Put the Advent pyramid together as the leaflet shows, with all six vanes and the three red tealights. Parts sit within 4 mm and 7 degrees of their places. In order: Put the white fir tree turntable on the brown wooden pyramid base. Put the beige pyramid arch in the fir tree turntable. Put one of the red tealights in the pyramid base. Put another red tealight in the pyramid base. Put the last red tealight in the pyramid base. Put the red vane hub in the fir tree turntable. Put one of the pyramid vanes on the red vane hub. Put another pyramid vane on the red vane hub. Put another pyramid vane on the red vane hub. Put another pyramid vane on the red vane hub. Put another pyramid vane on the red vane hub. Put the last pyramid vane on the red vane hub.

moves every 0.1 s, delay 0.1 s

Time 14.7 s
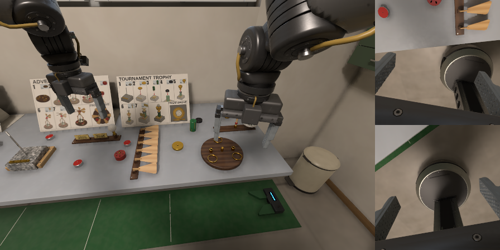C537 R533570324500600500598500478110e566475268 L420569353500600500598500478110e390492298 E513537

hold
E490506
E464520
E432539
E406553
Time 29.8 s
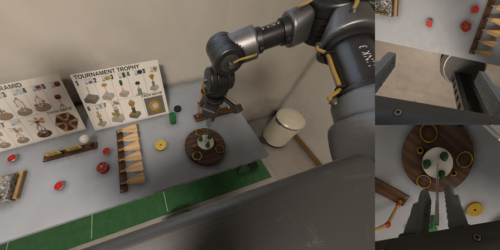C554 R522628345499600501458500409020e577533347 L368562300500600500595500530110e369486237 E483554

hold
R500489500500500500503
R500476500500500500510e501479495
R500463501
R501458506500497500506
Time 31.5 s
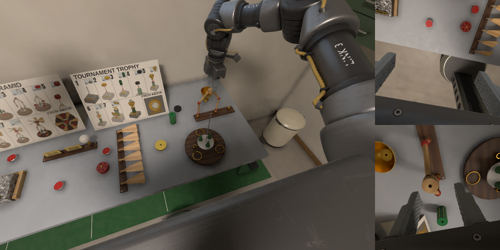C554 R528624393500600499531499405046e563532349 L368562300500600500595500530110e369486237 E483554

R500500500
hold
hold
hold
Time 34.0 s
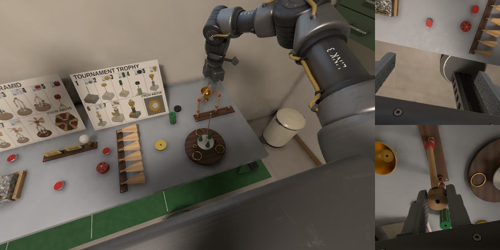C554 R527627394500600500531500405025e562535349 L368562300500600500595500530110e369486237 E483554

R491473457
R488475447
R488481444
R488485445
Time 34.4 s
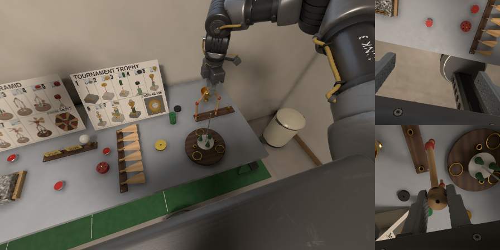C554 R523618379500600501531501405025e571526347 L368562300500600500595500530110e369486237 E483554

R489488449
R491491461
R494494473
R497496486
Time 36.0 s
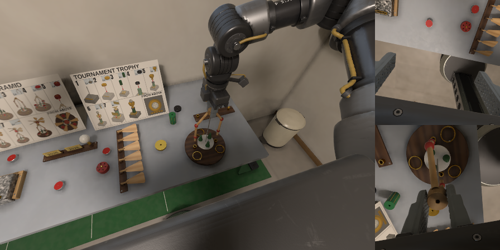C554 R522614345500600500530500405025e578523345 L368562300500600500595500530110e369486237 E483554

hold
hold
R500508499e497502501
R500517499
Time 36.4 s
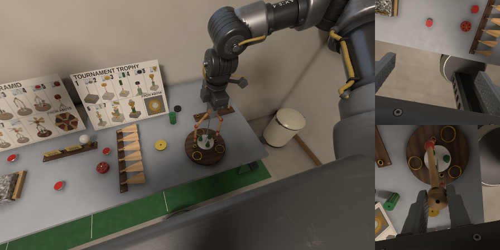C554 R521615345500600500530500405025e578524345 L368562300500600500595500530110e369486237 E483554

R501523499
R501523500
R501519500
R501513500
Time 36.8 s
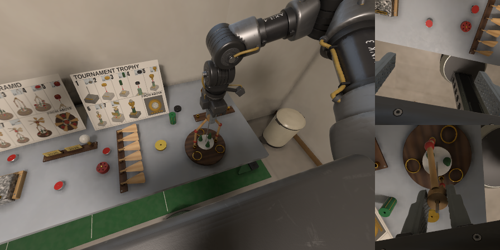C554 R522624345500600500530500405025e577529347 L368562300500600500595500530110e369486237 E483554

R500510499
R500509499
R500511500
R500511500
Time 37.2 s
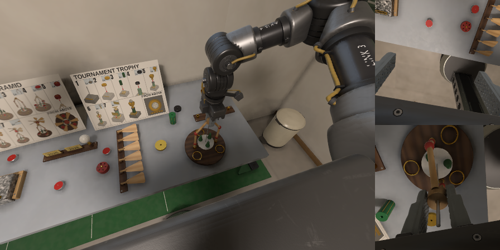C554 R522629345500600500530500405025e576533348 L368562300500600500595500530110e369486237 E483554

R500508500
hold
hold
hold
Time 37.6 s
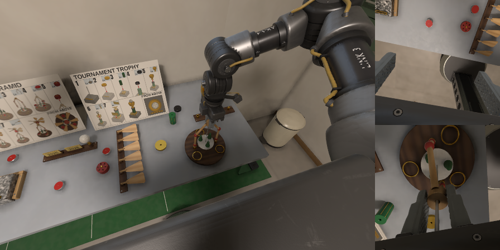C554 R522632345500600500530500405025e576535348 L368562300500600500595500530110e369486237 E483554

R500500500500500500515
hold
hold
hold
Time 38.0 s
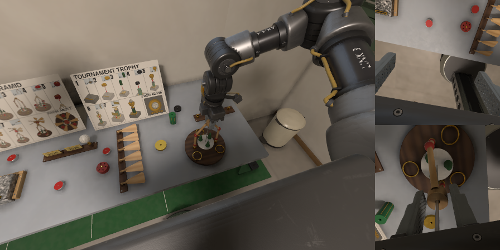C554 R522632345500600500530500405039e576535348 L368562300500600500595500530110e369486237 E483554

hold
hold
hold
hold
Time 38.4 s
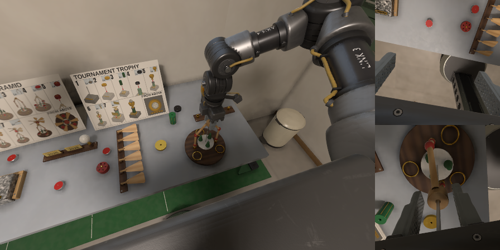C554 R522632345500600500530500405040e576535348 L368562300500600500595500530110e369486237 E483554

hold
R500490500
R500479500500500500505
R500466500
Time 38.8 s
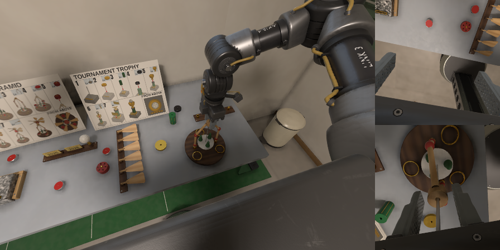C554 R522629345500600500530500405040e576534348 L368562300500600500595500530110e369486237 E483554

R501458501500501500506e506469492
R502454509e506463489
R503458519500501500500e503461487
R505476534500502500500e500477492
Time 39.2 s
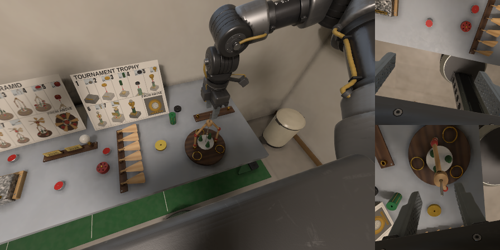C554 R522612348500600500530500404046e579522345 L368562300500600500595500530110e369486237 E483554

R506497545500503500500
R507517545499503499500
R506527537500503500500
R504527525
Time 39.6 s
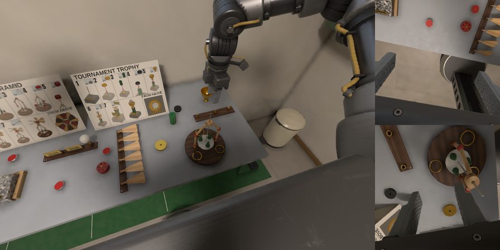C554 R524612364500600499526499403046e578519344 L368562300500600500595500530110e369486237 E483554

R502519515501501500500
R501509506
hold
R500501500
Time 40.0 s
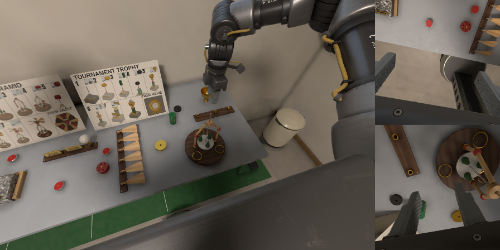C554 R525619370500600500525500403046e576525346 L368562300500600500595500530110e369486237 E483554

hold
hold
hold
R500499500 B500500501
B500500505
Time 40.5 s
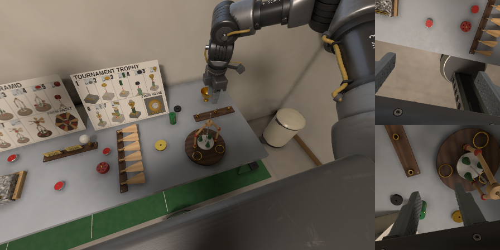C554 R525619370500600500525500403046e576525346 L368562300500600500595500530110e369486237 E483554

B500500511
B500500517
B500500523
L499500499 B500500528
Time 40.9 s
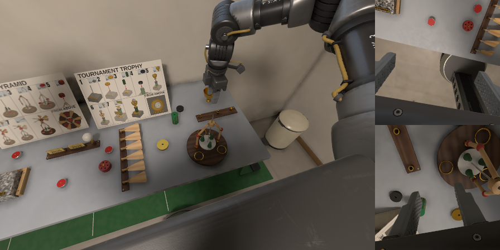C554 R525619370500600500525500403046e575525346 L367562300500600500595500530110e369486236 E483554

R499500500 B500500533
R499500500 L499500499 B500500539
B500500544
L499500499 B500500549
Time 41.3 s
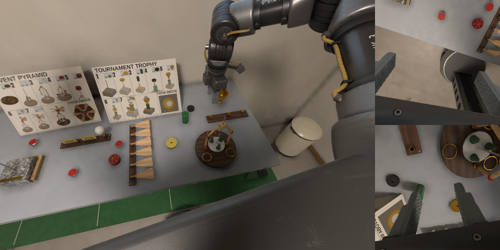C554 R525619370500600500525500403046e575525346 L367562300500600500596500530110e369486237 E483554

R499499499 B499500553
B499500559
L500500498 B499500563
B500500568
